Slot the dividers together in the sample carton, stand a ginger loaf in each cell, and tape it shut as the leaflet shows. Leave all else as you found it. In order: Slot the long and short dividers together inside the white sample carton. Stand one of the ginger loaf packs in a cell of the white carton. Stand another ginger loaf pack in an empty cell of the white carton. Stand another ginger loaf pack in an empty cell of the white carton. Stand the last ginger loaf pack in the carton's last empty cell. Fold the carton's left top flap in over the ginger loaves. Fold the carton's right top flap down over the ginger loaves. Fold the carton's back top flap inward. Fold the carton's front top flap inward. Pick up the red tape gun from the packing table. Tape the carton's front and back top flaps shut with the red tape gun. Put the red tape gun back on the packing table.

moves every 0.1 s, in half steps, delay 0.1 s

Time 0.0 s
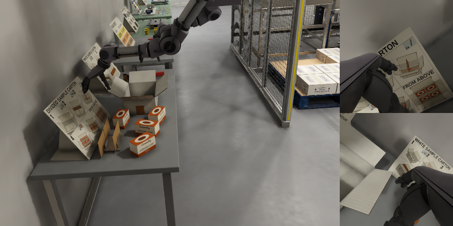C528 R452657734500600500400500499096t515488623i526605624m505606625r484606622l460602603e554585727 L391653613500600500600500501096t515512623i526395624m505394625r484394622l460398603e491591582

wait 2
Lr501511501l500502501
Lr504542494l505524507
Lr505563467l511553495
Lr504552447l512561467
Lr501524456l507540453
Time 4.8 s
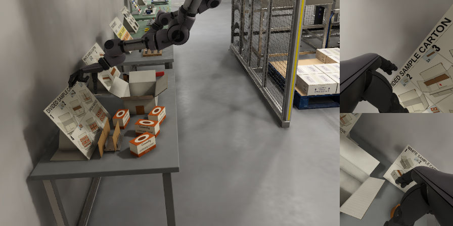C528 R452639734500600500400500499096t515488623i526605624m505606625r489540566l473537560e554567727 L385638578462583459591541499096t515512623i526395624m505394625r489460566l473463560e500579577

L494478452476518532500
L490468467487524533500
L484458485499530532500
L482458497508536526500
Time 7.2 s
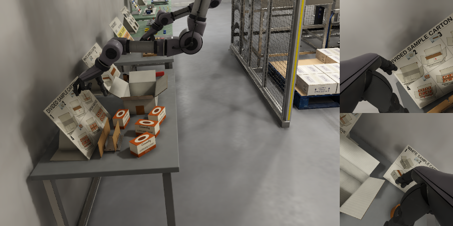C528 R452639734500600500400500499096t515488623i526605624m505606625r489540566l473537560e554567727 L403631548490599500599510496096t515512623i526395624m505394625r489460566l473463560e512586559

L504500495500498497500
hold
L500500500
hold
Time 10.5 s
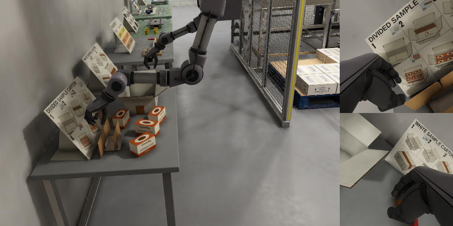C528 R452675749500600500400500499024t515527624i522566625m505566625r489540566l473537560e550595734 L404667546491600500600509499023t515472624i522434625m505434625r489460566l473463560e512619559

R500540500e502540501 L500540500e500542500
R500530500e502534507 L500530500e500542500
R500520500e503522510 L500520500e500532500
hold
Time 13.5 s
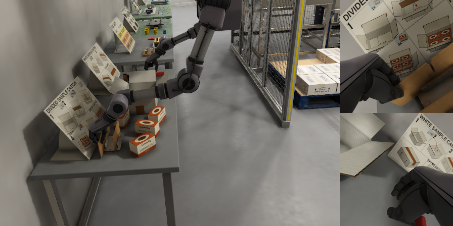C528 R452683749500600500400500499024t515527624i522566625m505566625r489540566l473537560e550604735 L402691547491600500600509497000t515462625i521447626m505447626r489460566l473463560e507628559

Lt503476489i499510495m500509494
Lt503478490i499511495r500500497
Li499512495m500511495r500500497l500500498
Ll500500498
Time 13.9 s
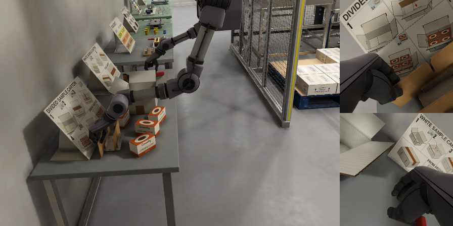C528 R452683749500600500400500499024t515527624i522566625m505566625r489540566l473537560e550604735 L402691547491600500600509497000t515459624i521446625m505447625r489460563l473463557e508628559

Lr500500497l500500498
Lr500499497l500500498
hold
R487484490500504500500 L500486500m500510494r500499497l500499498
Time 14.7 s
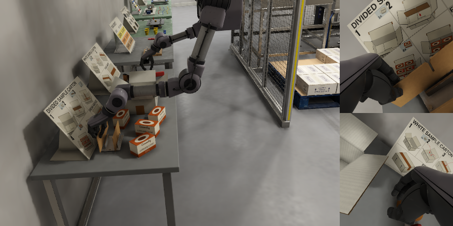C528 R444673743499600500400499509024t515527624i522566625m505566626r489540566l473537560e549605734 L402682547491600500600509497000t515459624i521446625m505447625r488459556l473462553e509629559

R444428458503520502500 L500404500
R444430458502520501500 L498402499r500499500l500499499
R444430458500518503500 L497400500
R457446467500514503500 L499422502
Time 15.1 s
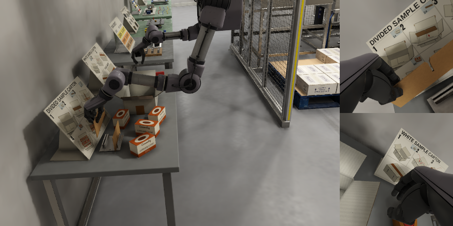C528 R432657734497600501403496524024t515527624i522567625m505566626r489540566l473537560e541612728 L402661547491600500600509497000t515459624i521446625m505447625r488457556l472460551e509629559

R479474484 L500462500
hold
hold
hold
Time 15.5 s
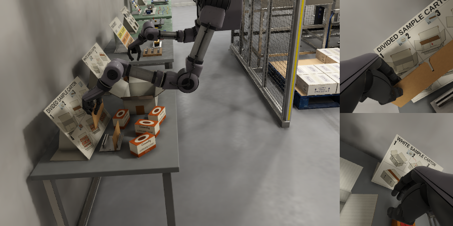C528 R428652731496600502404496528024t515527624i522567625m505566626r489540566l473537560e534617722 L402654547491600500600509497000t515459624i521446625m505447625r488457556l472460551e507628559

B499502503
B496506512
B491513525
B486520538
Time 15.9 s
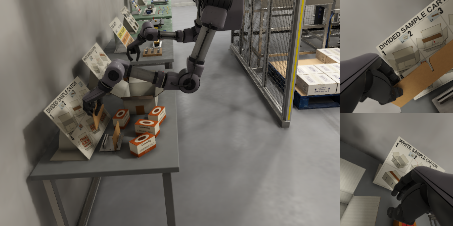C528 R426652727496600502404495526024t515527624i522567625m505566626r489540566l473537560e534617721 L404654542491600500600509500000t515459624i521446625m505447625r488457556l472460551e508628557

B482525549
B478529558
B475533566
B473536571
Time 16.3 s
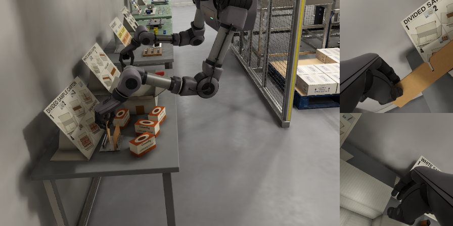C528 R419652695496600501401496510024t515527624i522567625m505566626r489540566l473537560e527617708 L426654509491600498598509515000t515459624i521446625m505447625r488457556l472460551e525628542

B471538575
B471538575
B473536572
B475533567
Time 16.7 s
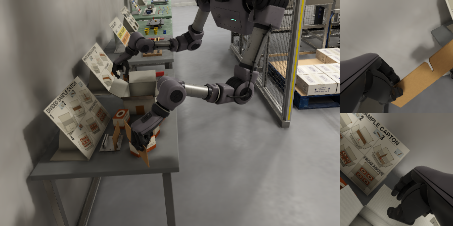C528 R418652648496600500401496488024t515527624i522567625m505566626r489540566l473537560e520617685 L468654468492600497592509537000t515459624i521446625m505447625r488457556l472460551e555628523

B477530561
B480527553
B484522543
B489516531
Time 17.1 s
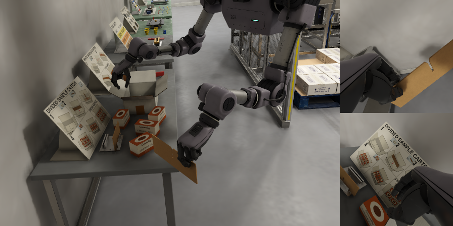C528 R426652609496600499405496469024t515527624i522567625m505566626r489540566l473537560e518617663 L508654443493600495584509554000t515459624i521446625m505447625r488457556l472460551e588628512

B494509518
hold
hold
hold
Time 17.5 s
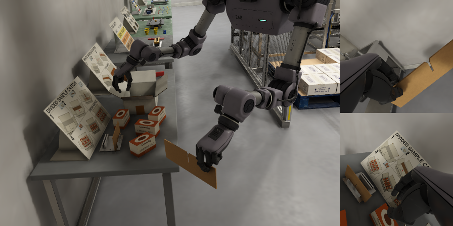C528 R427652603496600499406496466024t515527624i522567625m505566626r489540566l473537560e518617659 L515654439493600495582509557000t515459624i521446625m505447625r488457556l472460551e593628511

hold
hold
hold
R487530465499512502500
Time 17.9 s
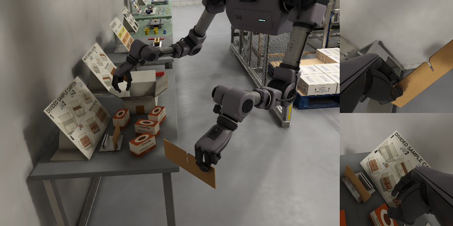C528 R427652604496600499406496466024t515527624i522567625m505566626r489540566l473537560e518617660 L514654440493600495582509557000t515459624i521446625m505447625r488457556l472460551e592628511

R477562427499522504500
R477574402499526504500 Lt502480492i499513495m500509496
R474574405500528503500
R474572412502526504500
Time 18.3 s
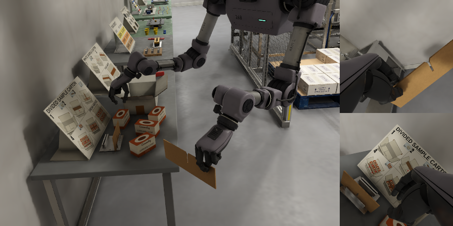C528 R422664589494600499402494482024t515527624i522567625m505566626r489540566l473537560e521627636 L515653439493600494582509557000t515459624i521446625m505447625r488457556l472460551e592628511

R477568415501524506500
R487544442499516504500
R496514479
hold
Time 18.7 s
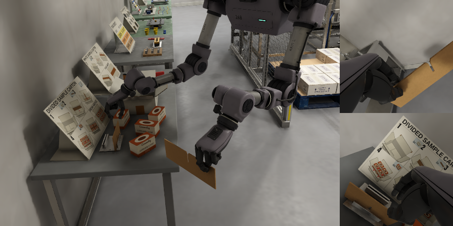C528 R418675574491600500400491496024t515527624i522567625m505566626r489540566l473537560e520628612 L515653439493600494582509557000t515460624i521447625m505448625r488457556l472460551e592628511

R502502501
hold
hold
R497526500
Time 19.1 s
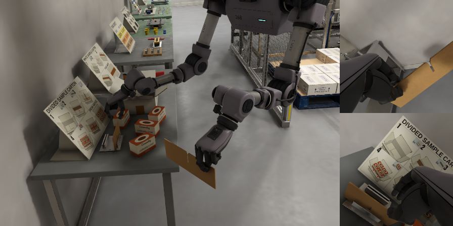C528 R418676575491600500400491496024t515527624i522567625m505566626r489540566l473537560e520628611 L514654439493600495582509557000t515460624i521447625m505448625r488457556l472460551e592628511

R496552499
R496556499
R496546499500500500500
R496540499
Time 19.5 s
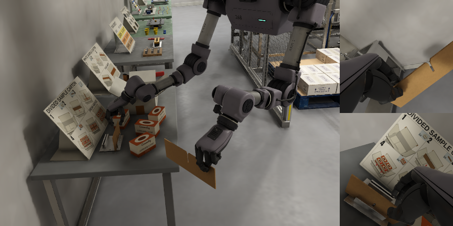C528 R417685575491600500400491496024t515527624i522567625m505566626r489540566l473537560e519627610 L514654439493600495582509557000t515460624i521447625m505448625r488457556l472460551e592628511

R498534499
R500518500
R500506500
hold
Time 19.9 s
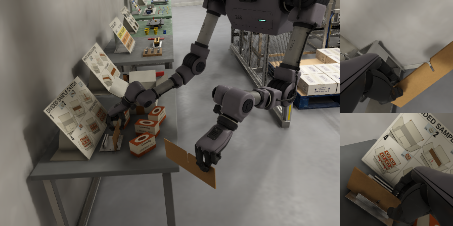C528 R417691575491600500400491496024t515527624i522567625m505566626r489540566l473537560e518627608 L514654440493600495582509557000t515460624i521447625m505448625r488457556l472460551e592628511

hold
Rt500502500i500498500m500498500
Rt500505500i499495500m500495500
Ri499494500m500494500
Rt500504500i499494500m500494500
Rt500504500i499494500m500494500
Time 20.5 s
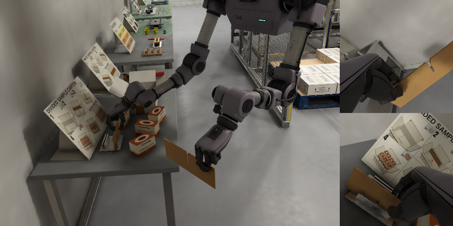C528 R417691575491600500400491496016t515531624i522562626m505562626r489540566l473537560e518627608 L514654440493600495582509557000t515460624i521447625m505448625r488457556l472460551e592628511

Rt500504500i499494500m500494500
Rt500504500i499494500m500494500
Rt500504500i499494499m500494499
Rt500504500 Lt503479491i499513494m500509495
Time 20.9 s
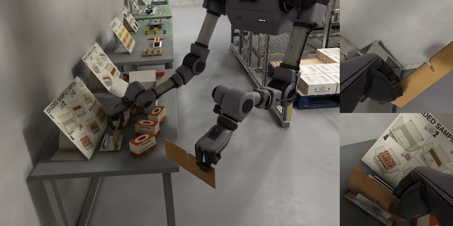C528 R417691575491600500400491496005t515535624i521555626m505555626r489540566l473537560e518627608 L514654440493600495582509557000t515460624i521447625m505448625r488457556l472460551e592628511

Rt500504500
Rt501508497i500496498m500497498r500500499l500500499
Rt502516494i499492497m500493496r500500497l500500497
Rt503522490i499488495m500489494
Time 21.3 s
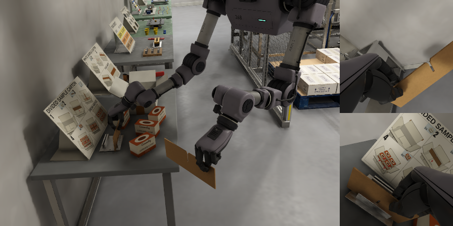C528 R417691575491600500400491496000t515537625i521553625m505552625r489540566l473537560e518627608 L514654440493600495582509557000t515460624i521447625m505448625r488457556l472460551e592628511

Rr500500497
Ri499488495r500500497l500500498
Rl500500498
Rr500500497l500500498
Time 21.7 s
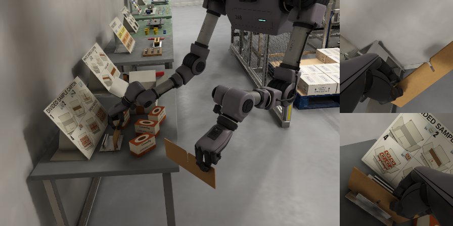C528 R417691575491600500400491496000t515539624i521552625m505551625r489540562l473537556e518627608 L514654440493600495582509557000t515460624i521447625m505448625r488457556l472460551e592628511

R500494500r500501497l500500498
R500466500
R500434500r500501497l500501498
R500404497
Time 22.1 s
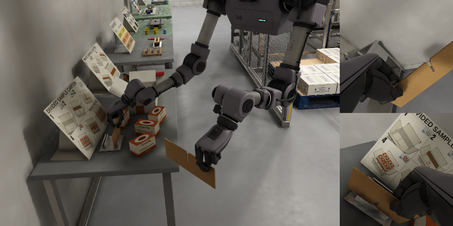C528 R417686575491600500400491496000t515539624i521552625m505551625r488541558l473537554e518627609 L514654440493600495582509557000t515460624i521447625m505448625r488457556l472460551e592628511

R502390491501496498500
R507382475500488500500r500501499l500501499
R512388458500480500500
R518390441501472498500
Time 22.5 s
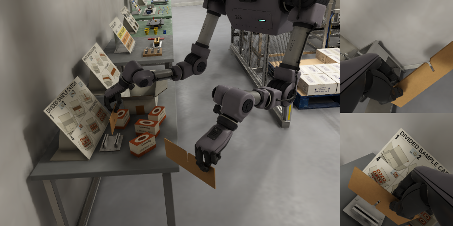C528 R418662571491600499401491490000t515539624i521552625m505551625r488542556l473539552e519627611 L514654440493600495582509557000t515460624i521447625m505448625r488457556l472460551e592628511

R521396433501466498500l500501499
R522394429498464499500
R523396427500464497500
R520396427501464498500
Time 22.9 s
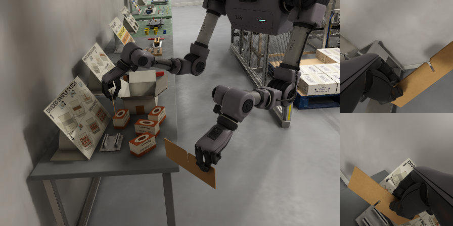C528 R423640557491600497406491466000t515539624i521552625m505551625r488542556l472540551e517625602 L514654440493600495582509557000t515460624i521447625m505448625r488457556l472460551e592628511

R521392426500464500500 L493494502500502500500
R523394427498464499500 L462472514500510500500
R522396429500464497500 L426448524500520500500
R519398426500464500500 L408434528500526500500
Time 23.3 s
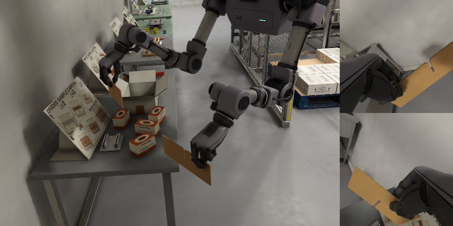C528 R428617541493600496419491442000t515539624i521552625m505551625r488542556l472540551e511618588 L509650442493600495585509552000t515460624i521447625m505448625r488457556l472460551e589627511

R522406421500462500500 L408432528500526500500
R528422413500456497500 L411434530500526500500
R529438406500454497500 L411436530502524501500
R532452396498450499500 L409434531502524501500
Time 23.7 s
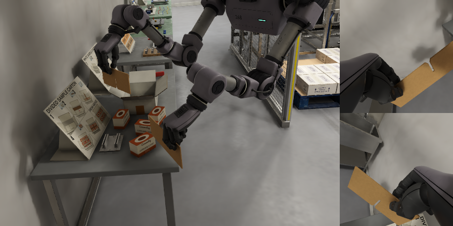C528 R433598523494600494440492420000t515539624i521552625m505551625r488542556l472540551e505605574 L489635448492600496593509535000t515460624i521447625m505448625r488457556l472460551e571618510

R536464387498444499500 L410434529500526500500
R535472385498442499500 L413436529500526500500
R537474380498442499500 L409432531502526501500
R537474380497442500500 L407432530502526501500
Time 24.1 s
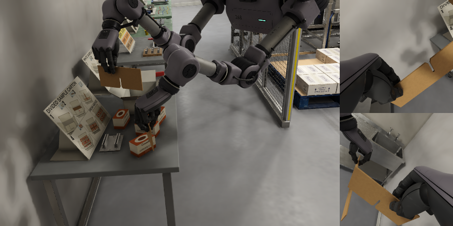C528 R441591499498600493478492403000t515539624i521552625m505551625r488542556l472540551e502590562 L469621455492600498598508516000t515460624i521447625m505448625r488457556l472460551e555604508

R534476390497446500500 L418440528499522502500
R521488433498466499500 L452464516499514502500
L482486507
R500504500
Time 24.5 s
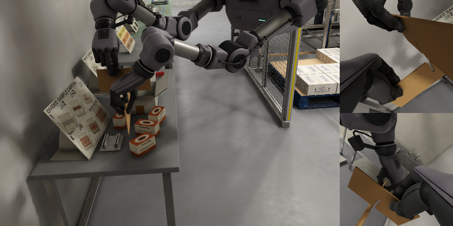C528 R447586480501600492510492401000t515539624i521552625m505551625r488542556l472540551e499571554 L455610459492600499600508502000t515460624i521447625m505448625r488457556l472460551e544588504

hold
hold
hold
Rt502520492i499487495m500491496
hold
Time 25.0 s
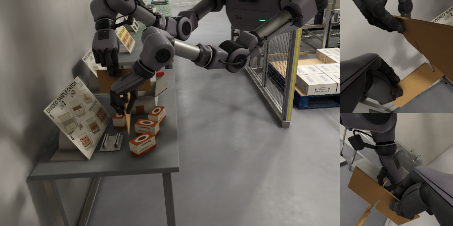C528 R447587480501600492510492401000t515539624i521552625m505551625r488542556l472540551e499571554 L455611459491600499600509502000t515460624i521447625m505448625r488457556l472460551e544587504

R497500500
hold
R500500500
hold
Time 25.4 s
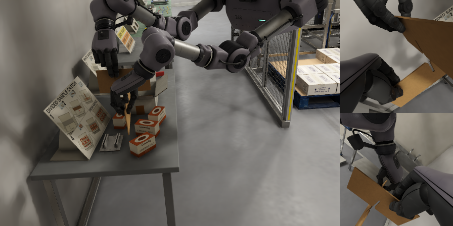C528 R447587480501600492510492401000t515538624i521551625m505550625r488542556l472540551e499571554 L455611459491600499600509502000t515460624i521447625m505448625r488457556l472460551e545588504

B499499500
B497495500
B494490499
B491484499
B487479499
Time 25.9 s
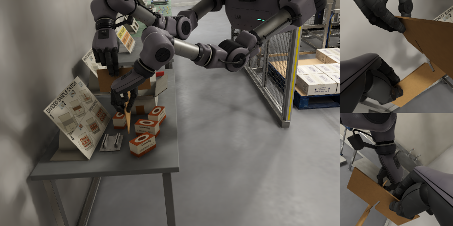C528 R446587484501600492509492401000t515538624i521551625m505550625r488542556l472540551e499571557 L455611463491600499600509502000t515460624i521447625m505448625r488457556l472460551e544588507

B484475499
B481471498
B478466498
B476461498
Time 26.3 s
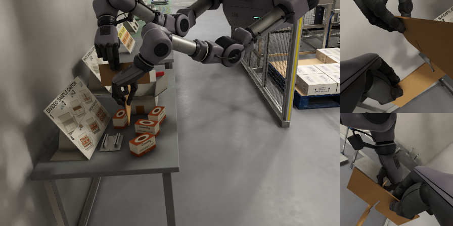C528 R445587498501600492509491401000t515538624i521551625m505550625r488542556l472540551e498571570 L453611477491600499600509502000t515460624i521447625m505448625r488457556l472460551e543588519

B473458498
B471454497
B469451497
B467447497
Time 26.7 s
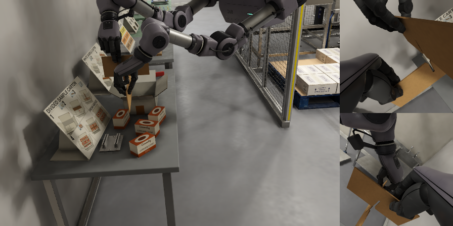C528 R443587522501600492508492401000t515538624i521551625m505550625r488542556l472540551e496571592 L451611501491600499600509501000t515460624i521447625m505448625r488457556l472460551e541587541

B465445497
B464443497
B463442497
B461439497
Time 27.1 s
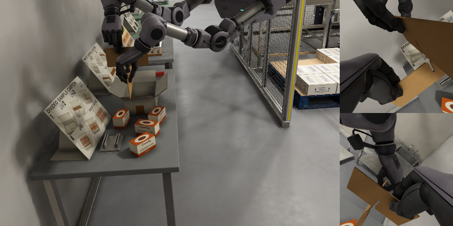C528 R440587552501600491507491401000t515538624i521551625m505550625r488542556l472540551e494571621 L448611531491600499600509500000t515460624i521447625m505448625r488457556l472460551e538588570

B460438496
Lt504479491 B460438496
B461438497
B462440497
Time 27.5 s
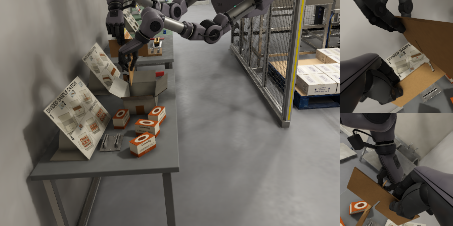C528 R438587586501600492506492401000t515538624i521551625m505550625r488542556l472540551e492571654 L445611565491600500600509499000t515460624i521447625m505448625r488457556l472460551e536587603

B461439497
B462440497
B464443497
B466446497
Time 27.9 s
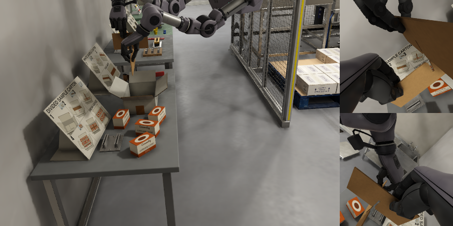C528 R435587619501600492505492400000t515538624i521551625m505550625r488542556l472540551e491571686 L443611598491600500600509498000t516460624i521447625m505448625r488457556l472460551e534588635

B467447497
B469451497
B470454497
B472457497
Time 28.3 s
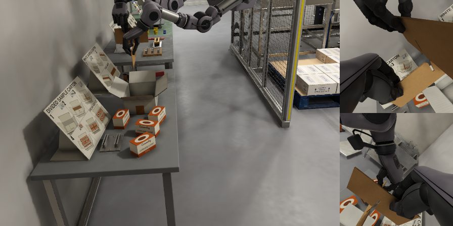C528 R434587646501600492504491400000t515538624i521551625m505550625r488542556l472540551e490571714 L441611625491600500600509497000t516460624i521447625m505448625r488457556l472460551e533588662

B476462498
B479466498
B482470499
B484475499
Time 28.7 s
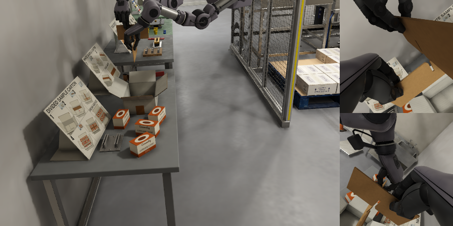C528 R433587667501600492504492400000t515538624i521551625m505550625r488542556l472540551e489571735 L440611645491600500600509496000t516460624i521447625m505448625r488457556l472460551e532588683

B487480499
B490485499
B494491499
B498496500
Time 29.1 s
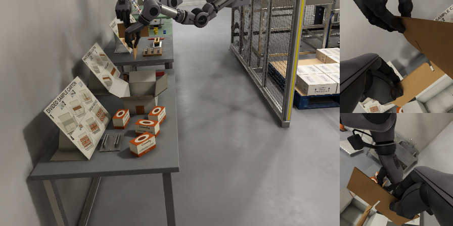C528 R432587677500600492503492400000t515538624i521551625m505550625r488542556l472540551e489571746 L439611655491600500600509496000t516460624i521447625m505448625r488457556l472460551e531588694

hold
hold
hold
hold
R500502500 L500502500
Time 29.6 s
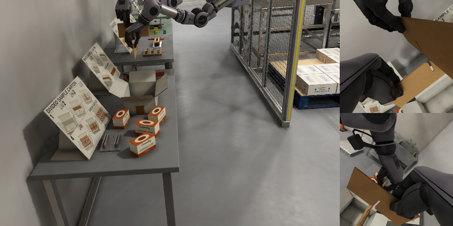C528 R432587677501600492504492400000t515538624i521551625m505550625r488542556l472540551e489571747 L439611655491600500600509496000t516460624i521447625m505448625r488457556l472460551e531588695

R500508500e500508500 L500508500e500508500
R500518500e500520500 L500520500e500520500
R500530500e500530500 L500530500e500532500
R500540500e500540500 L500538500e500540500
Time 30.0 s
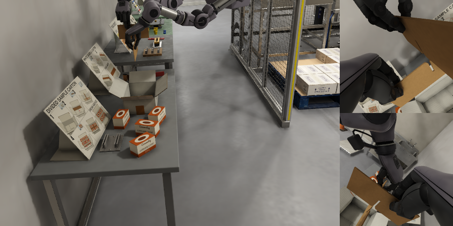C528 R432590677500600492504492400000t515538624i521551625m505550625r488542556l472540551e489573747 L439614655491600500600509496000t516460624i521447625m505448625r488457556l472460551e531590695

R500548500e502548501 L500548500e502546501
R500556500e502550501 L500556500e502548501
R500550500e502546501 L500550500e502546501
R500542500e500544500 L500542500e500542500
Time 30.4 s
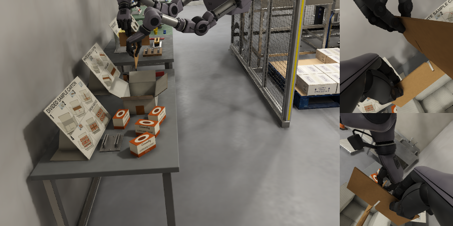C528 R432601677501600492504492400000t515538624i521551625m505550625r488542556l472540551e489583748 L439625656491600500600509496000t516460624i521447625m505448625r488457556l472460551e531599695

R500542500e500542500 L500542500e500542500
R500542500e500542500 L500542500e500542500
R500540500e500540500 L500540500e500540500
R500542500e500542500 L500540500e500542500
